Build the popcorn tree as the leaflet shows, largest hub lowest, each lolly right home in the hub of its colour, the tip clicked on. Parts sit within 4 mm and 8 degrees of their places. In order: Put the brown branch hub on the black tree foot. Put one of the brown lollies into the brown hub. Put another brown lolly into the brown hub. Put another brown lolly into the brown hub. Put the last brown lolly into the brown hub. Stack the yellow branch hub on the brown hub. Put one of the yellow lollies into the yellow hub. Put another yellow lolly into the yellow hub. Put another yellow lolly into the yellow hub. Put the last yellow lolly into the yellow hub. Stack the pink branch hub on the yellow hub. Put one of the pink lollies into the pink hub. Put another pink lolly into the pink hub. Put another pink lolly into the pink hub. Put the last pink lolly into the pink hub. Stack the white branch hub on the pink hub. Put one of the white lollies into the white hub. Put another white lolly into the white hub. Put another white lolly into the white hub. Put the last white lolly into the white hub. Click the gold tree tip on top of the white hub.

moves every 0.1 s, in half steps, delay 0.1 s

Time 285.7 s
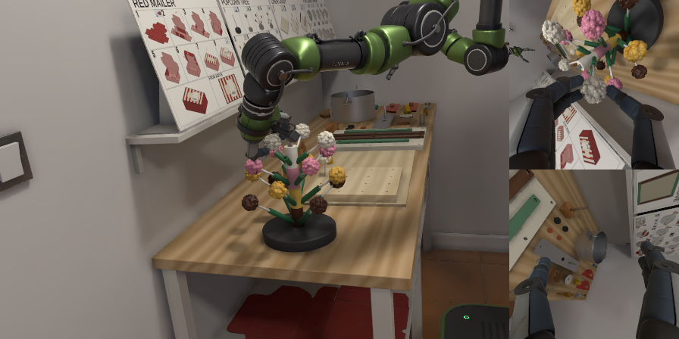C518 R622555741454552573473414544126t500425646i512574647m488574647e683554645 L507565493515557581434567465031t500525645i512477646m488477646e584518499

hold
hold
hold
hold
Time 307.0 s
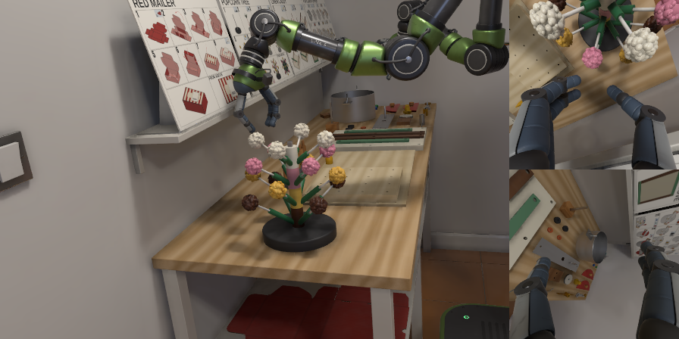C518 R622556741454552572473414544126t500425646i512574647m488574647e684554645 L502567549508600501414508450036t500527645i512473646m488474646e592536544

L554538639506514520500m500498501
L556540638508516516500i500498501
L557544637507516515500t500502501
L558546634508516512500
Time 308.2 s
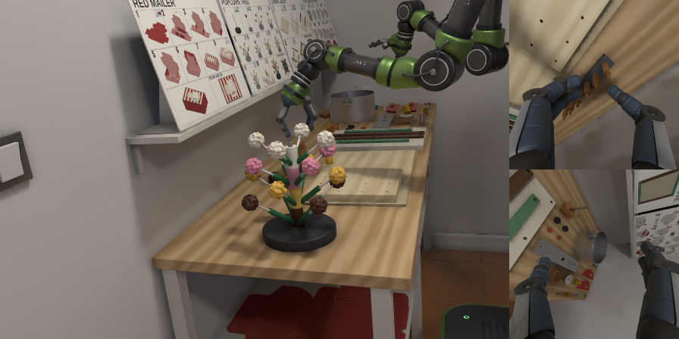C518 R622556741454552572473414544126t500425646i512574647m488574647e684554645 L527589611492599511404495474038t500528645i512473647m488473647e617547558

L569560622504518500500
L571560621503518498500
L573562620503518498500
L574562619501518497500
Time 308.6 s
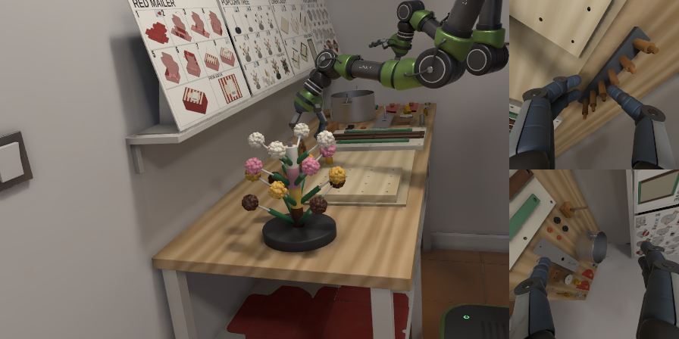C518 R622556741454552572473414544126t500425646i512574647m488574647e683554645 L537598630494599513401496484038t500528645i512473647m488473647e620546564

L574562614500518496500
L571558606498516494500
L565554594498514494500
L549552568500510496500
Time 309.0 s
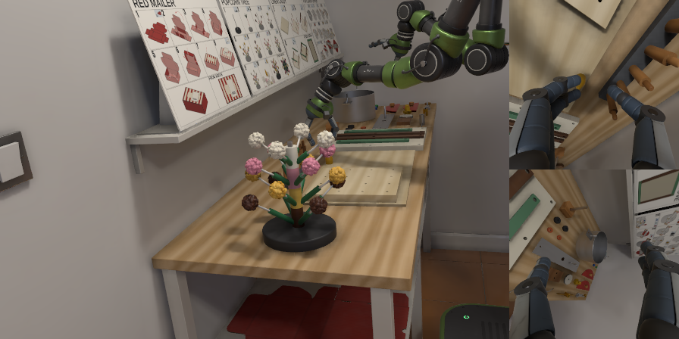C518 R622556741454552572473414544126t500425646i512574647m488574647e683554645 L548608647497599513400498493038t500528645i512473647m488473647e620543572

L532550546
L517540522
L508526509500502500500
L504512502
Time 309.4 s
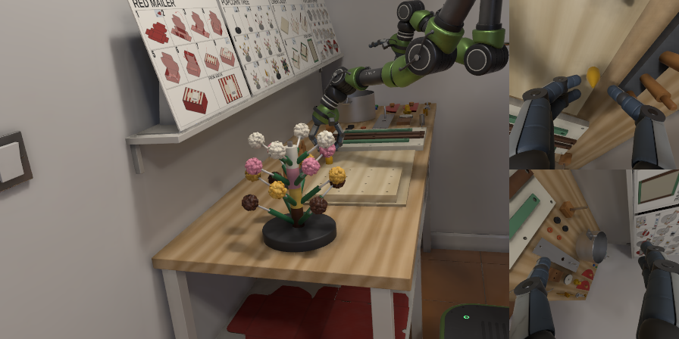C518 R622556741454552572473414544126t500425646i512574647m488574647e684554645 L553615655499599512400500496038t500528645i512473647m488473647e619539579

hold
hold
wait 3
L500498496
L498498494
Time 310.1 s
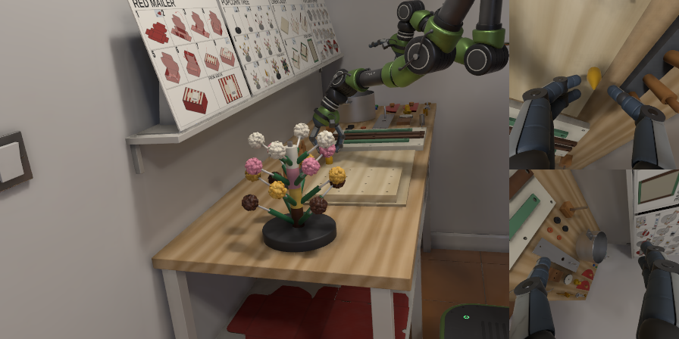C518 R622556741454552572473414544126t500425646i512574647m488574647e684554645 L553617656499599512400500497038t500528645i512473647m488473647e618539580

hold
hold
hold
hold
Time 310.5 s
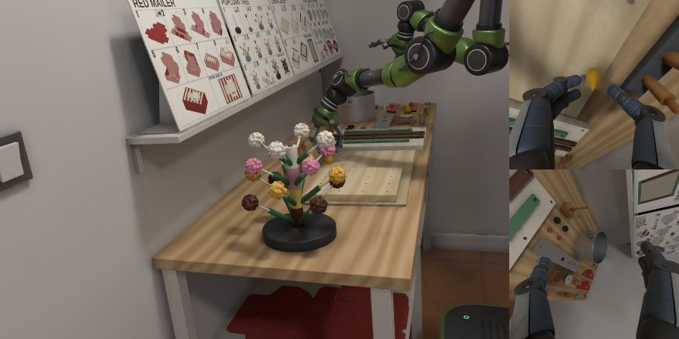C518 R622556741454552572473414544126t500425646i512574647m488574647e684554645 L553616655499599512400500497038t500528645i512473647m488473647e618539580

L501512497
L501524497
L501536497
L501540497t500496500i500505500m500505500
L501538497t500495500
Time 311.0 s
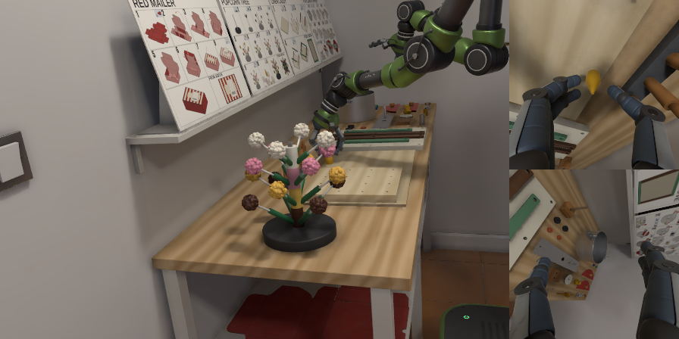C518 R622556741454552572473414544126t500425646i512574647m488574647e684554645 L553619655499599512400500497038t500528645i512473647m488473647e618538581

L501534497t500499500i500501500m500501500
L502524496t500494498i500506498m500505498
L501514497t500499500i500501500m500501500
L501504497t500495499i500505499m500505499
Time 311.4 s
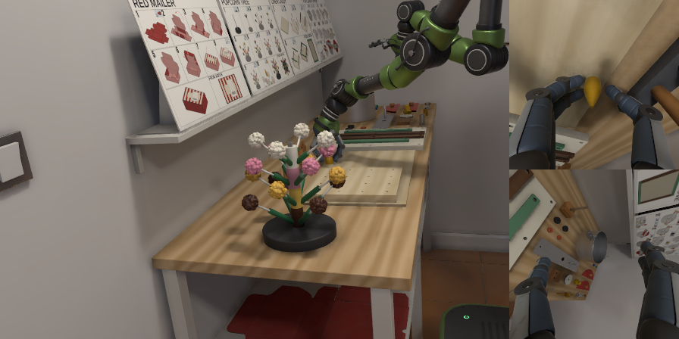C518 R622556741454552572473414544126t500425646i512574647m488574647e684554645 L553625655499599512400500497030t500524645i512477647m488477646e616536583

Lt500499501i500502501m500502501
Lt500491500i500504500m500504500
Lt500497501i500504501m500504501
Lt500496500i500505500m500505500
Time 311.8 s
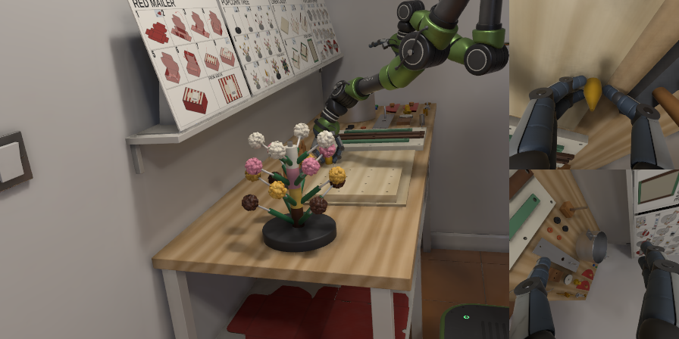C518 R622556741454552572473414544126t500425646i512574647m488574647e684554645 L553626655499599512400500497022t500520645i512481647m488481646e616536583

Lt500495498i500505498m500505498
Lt500484493i500512495m500512495
Lt500475487i500518491m500518491
Lt500475486i500519491m500520491
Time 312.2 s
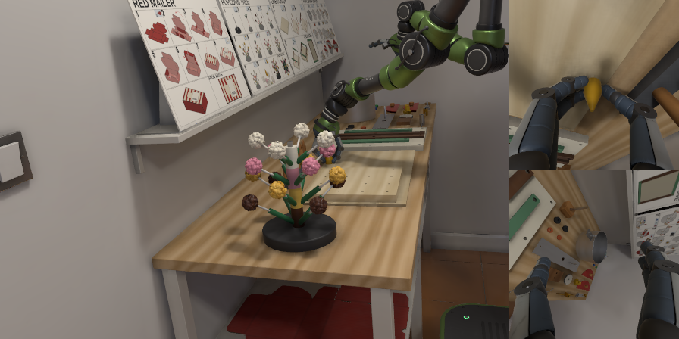C518 R622556741454552572473414544126t500425646i512574647m488574647e684554645 L553626655499599512400500497016t500517645i512484646m488483646e616536583

Lt500475488i500520492
Lt500477489i500520492m500521492
hold
hold
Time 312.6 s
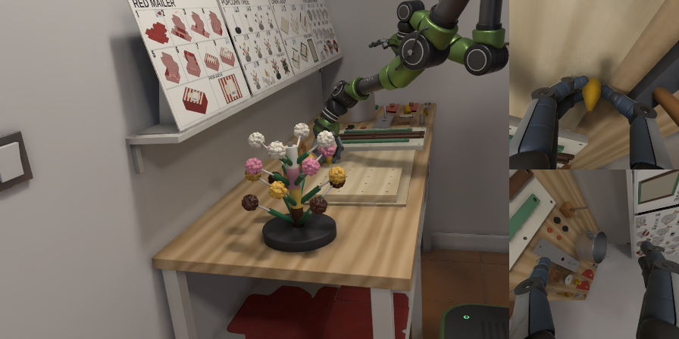C518 R622556741454552572473414544126t500425646i512574647m488574647e684554645 L553626655499599512400500497015t500515644i512484646m488483646e616536583

L501480497
L501458497
L502436496
L502426496
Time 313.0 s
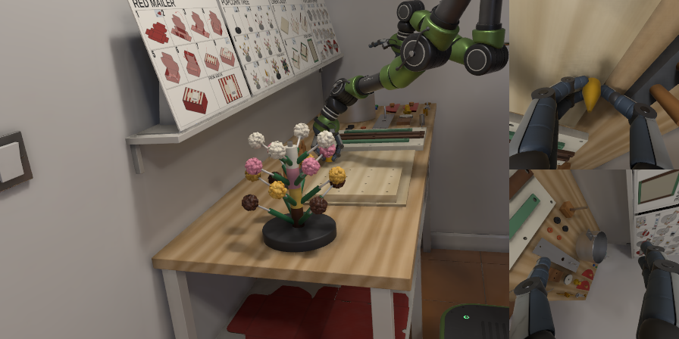C518 R622556741454552572473414544126t500425646i512574647m488574647e684554645 L553623655499599512400500497015t500515644i512484646m488483646e616537582

L502430496
L501440497
L502460499
hold
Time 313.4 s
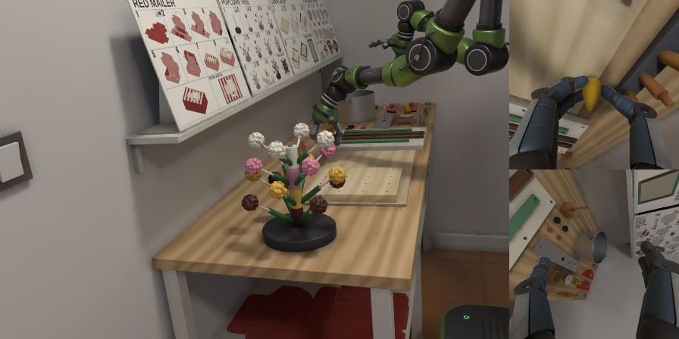C518 R622556741454552572473414544126t500425646i512574647m488574647e684554645 L553613655499599512400500497015t500515644i512484646m488483646e619540579

hold
L501494497
hold
hold
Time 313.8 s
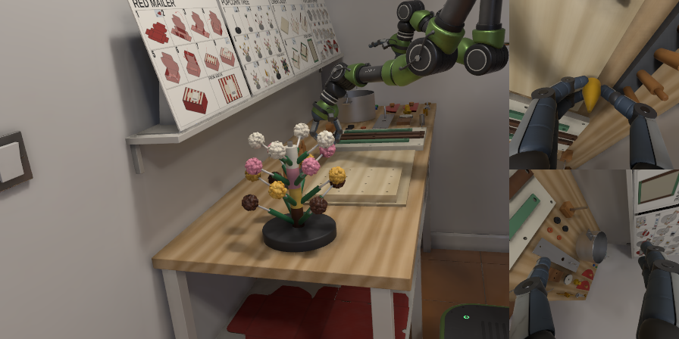C518 R622556741454552572473414544126t500425646i512574647m488574647e684554645 L553611655499599512400500497015t500515644i512484646m488483646e619540579

L495488477502496499500
L488478455502494499500
L479466423502488499500i500521491m500522490
L472456397500484500500
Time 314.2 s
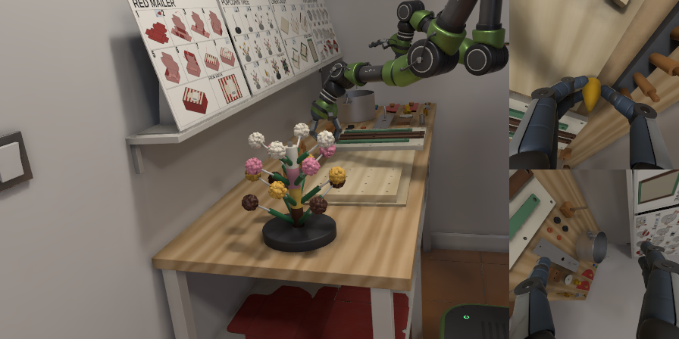C518 R622556741454552572473414544126t500425646i512574647m488574647e684554645 L552609652499599513400500495015t500515644i512484646m488483646e619541577

L465446382500482500500
L461438373502480499500
L457434371502480499500
L457430371502480499500
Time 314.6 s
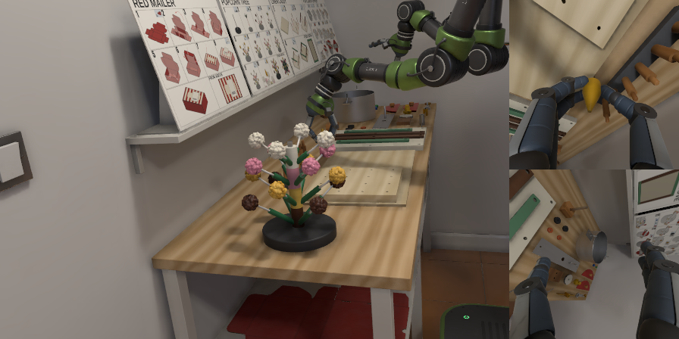C518 R622556741454552572473414544126t500425646i512574647m488574647e684554645 L546601635498599513401500485015t500515644i512484646m488483646e622546567

L455430372500480500500
L455428372500480500500
L454428373500478500500
L454426373499478498500
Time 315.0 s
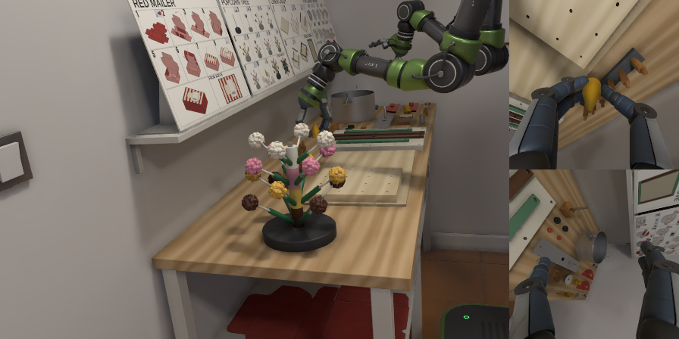C518 R622556741454552572473414544126t500425646i512574647m488574647e683554645 L539591615497599514403501475015t500515644i512484646m488483646e623549558

L454426373499478498500
L454428373499480498500
L455430372502480499500
L456430369500480500500
